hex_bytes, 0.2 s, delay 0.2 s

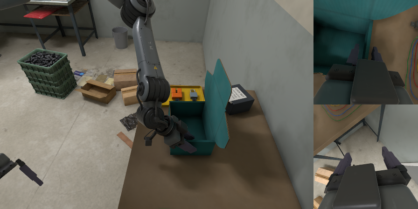R -360 533 183, 60 71 -37, -55 3 -84, 94. L 126 580 387, 69 72 0, 0 0 -100, 40. Base. Camera 651, 0 70 71, 100 -1 0

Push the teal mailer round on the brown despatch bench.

8008008008008008000008008008008008008009D0800800800
